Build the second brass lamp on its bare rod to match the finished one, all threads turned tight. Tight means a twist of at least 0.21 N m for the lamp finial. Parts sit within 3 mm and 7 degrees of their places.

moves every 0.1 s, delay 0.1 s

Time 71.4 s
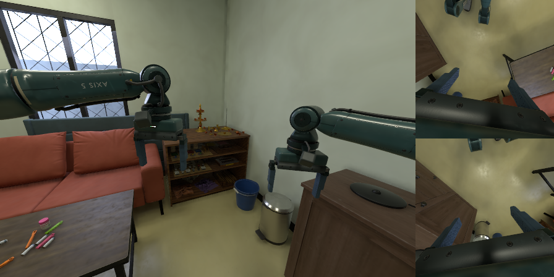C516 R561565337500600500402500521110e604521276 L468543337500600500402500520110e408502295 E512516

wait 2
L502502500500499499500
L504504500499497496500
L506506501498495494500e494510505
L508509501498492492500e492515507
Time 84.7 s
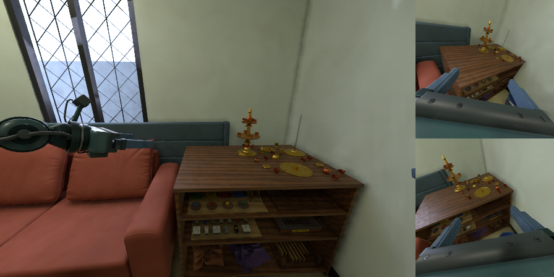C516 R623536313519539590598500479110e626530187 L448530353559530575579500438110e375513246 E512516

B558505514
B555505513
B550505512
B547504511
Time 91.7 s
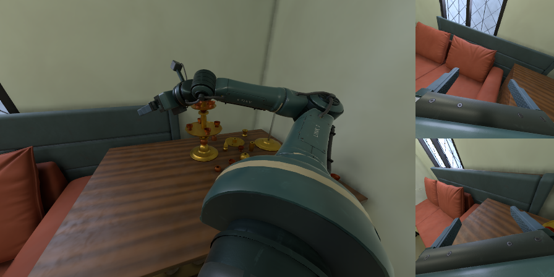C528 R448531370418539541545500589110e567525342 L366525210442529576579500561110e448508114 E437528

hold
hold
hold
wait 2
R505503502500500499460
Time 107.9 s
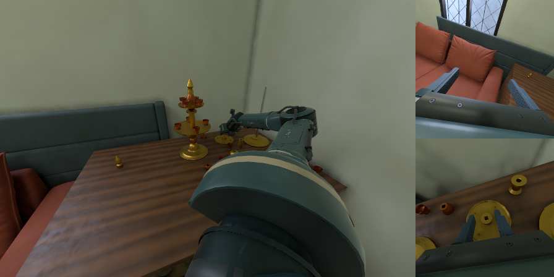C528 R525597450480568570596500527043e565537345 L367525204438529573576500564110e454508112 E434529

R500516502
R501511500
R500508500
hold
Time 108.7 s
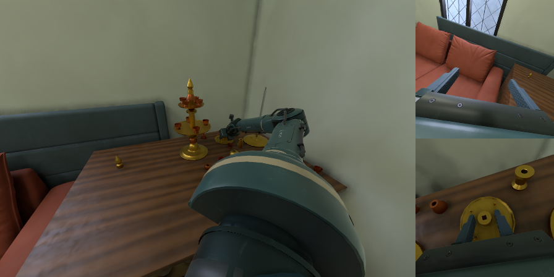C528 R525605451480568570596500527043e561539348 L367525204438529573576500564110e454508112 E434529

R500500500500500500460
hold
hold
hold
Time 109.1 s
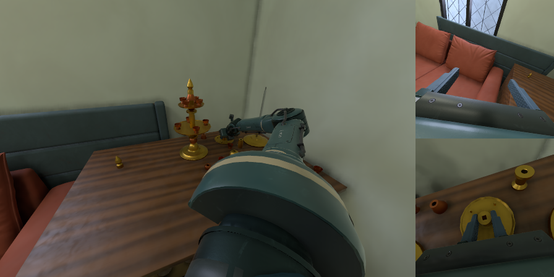C528 R525605451480568570596500527027e561539348 L367525204438529573576500564110e454508112 E434529

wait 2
R500494499e504502498
R500487498
R499475492
R498467481501499500500
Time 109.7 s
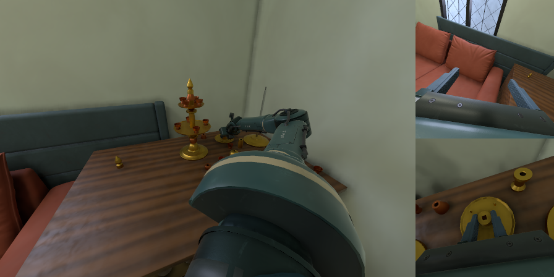C528 R525603451480569570596500527027e563539347 L367525204438529573576500564110e454508111 E434529

R497472468501498500500
R495481457500497500500e528487473
R494487452500497500500e527489471
R495489451500497501500e525491470
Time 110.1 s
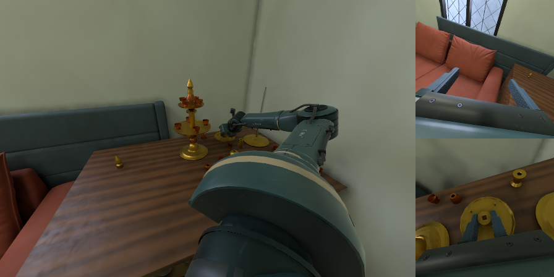C528 R524592436479569570595499530027e573534338 L367525204438529573576500564110e454508111 E434529

R494489449500497501500
R491489446500497501500
R485490446500496500500
R479492448500495500500
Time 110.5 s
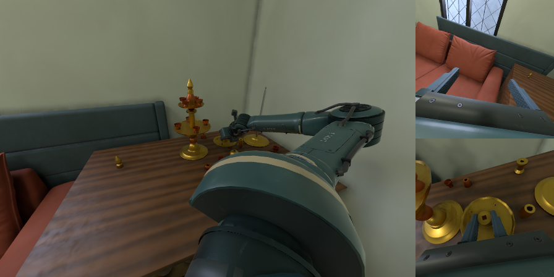C528 R521587414476568569594500533027e583530325 L367525204438529573576500564110e454508112 E434529

R470495452500493501500
R462497456500492501500
R454501463500491500500
R450505470500491500500
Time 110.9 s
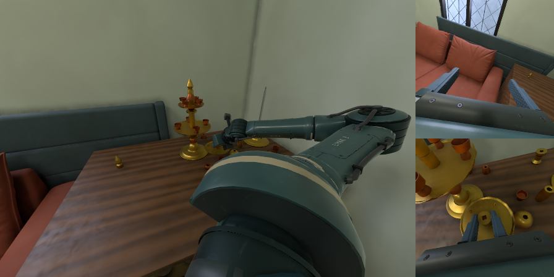C528 R508585394469568567591500542027e587529318 L367525204438529573576500564110e454508112 E434529

R446507477500490500500
R445508483500490500500
R444509487500490501500
R444510488500491501500
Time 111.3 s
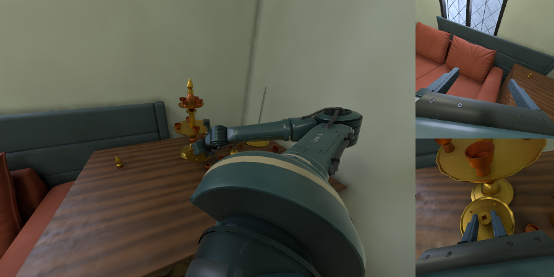C528 R485589385460568561584499555027e579534331 L367525204438529573576500564110e454508111 E434529

R444509488500491500500
R444509487500490500500
R449508489500491500500
R455508490500492500500
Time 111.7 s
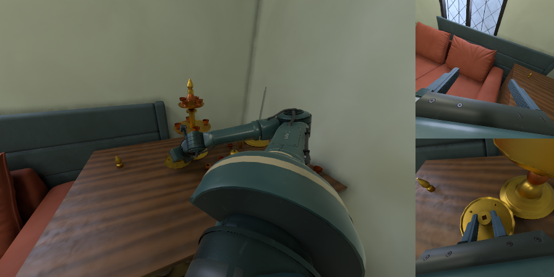C528 R461594380452568555575500566027e563539346 L367525204438529573576500564110e454508111 E434529

R467511492500494501500
R478514494501496501500
R490513497
R497509499500499500500
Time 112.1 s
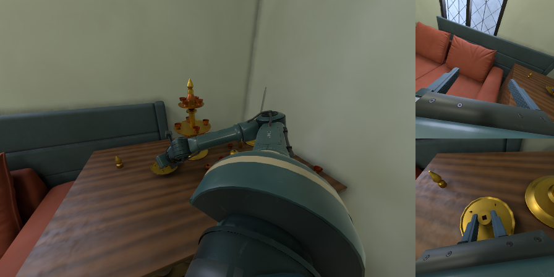C528 R448599377448568552570500571027e551543354 L367525204438529573576500564110e454508111 E434529

R500507500
R501506500
R501507500
R501508500
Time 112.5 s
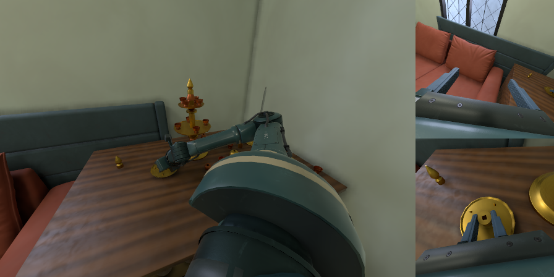C528 R448603377448568551570500572027e549544354 L367525204438529573576500564110e454508111 E434529

R500507499
R500505499
R500505499
hold
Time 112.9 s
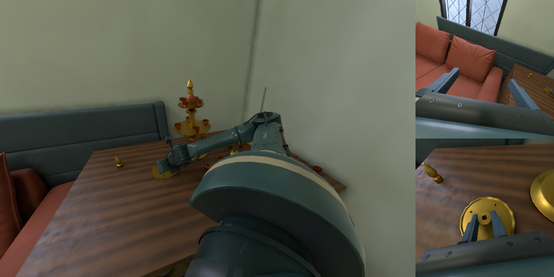C528 R448604378447568551570500571027e548544355 L367525204438529573576500564110e453508112 E434529

hold
R500506500500500499515
R500505500
R500496500
R502488500
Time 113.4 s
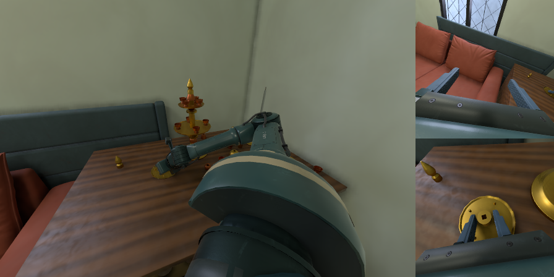C528 R448606378448568551570500572042e548544355 L367525204438529573576500564110e454508111 E434529

R507481501500501501500
R516479502
R531484503501503501500
R544491503501504501512e541490476
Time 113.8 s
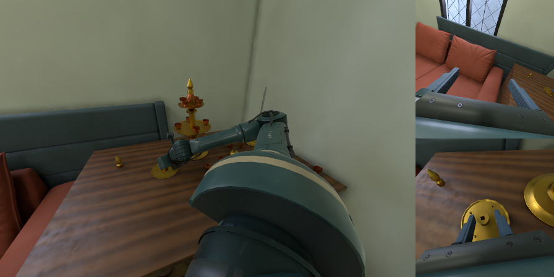C528 R451599378448568552571500571042e553542353 L367525204438529573576500564110e454508112 E434529

R552496504501504500500
R556497505501504501500
R556498505501504501500
R558497506501505501500
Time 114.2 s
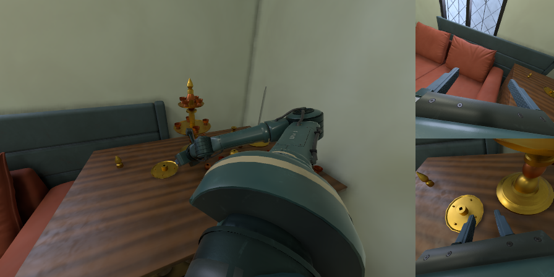C528 R472595380450566556575500567042e571536340 L367525204438529573576500564110e454508112 E434529

R557497510501506501500
R555496516501507501500
R553496523501508501500
R549495529502509501500
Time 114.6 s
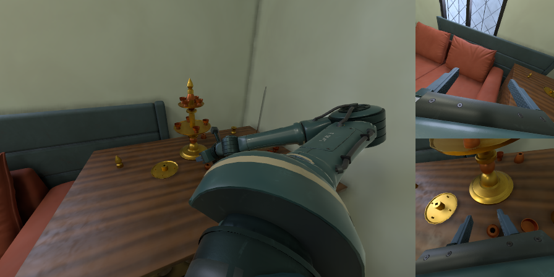C528 R496594384454564561580500560054e584529322 L367525204438529573576500564110e454508112 E434529

R546494536503511501500
R541493541503512501500
R534493546503513502500
R529493551504513502500
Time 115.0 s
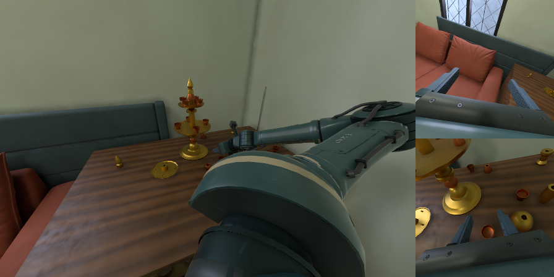C528 R516591399463561570588500547054e587526315 L367525204438529573576500564110e454508112 E434529

R524492553504513501500e491508521
R521491555504514501500e487508526
R519492556504514501500
R519492556504514501500
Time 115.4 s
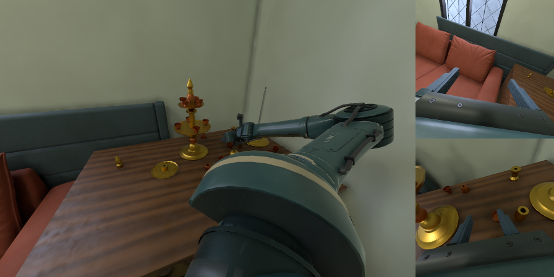C528 R527589421476557579596500530054e584529323 L367525204438529573576500564110e454508112 E434529

R519492555504514500500
R518491555504514500500
R518491556505514500500
R518492554505513500500
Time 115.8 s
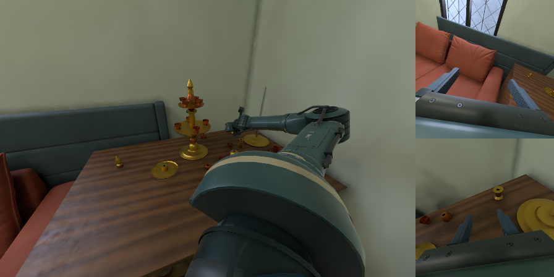C528 R535585445492552585600500510054e575534336 L367525204438529573576500564110e454508112 E434529

R517494550504513500500
R514498544503511499500
R510506534502508499500
R506514522502504500500
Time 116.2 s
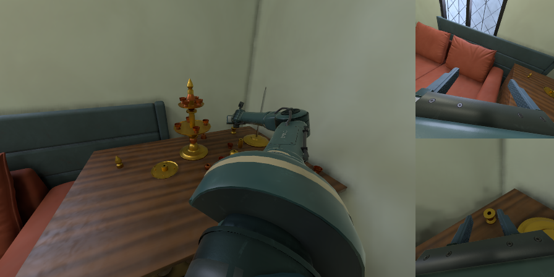C528 R543583467507548588600500492054e560540348 L367525204438529573576500564110e454508112 E434529

R503514512
R500510506
R499505502500501499500
hold
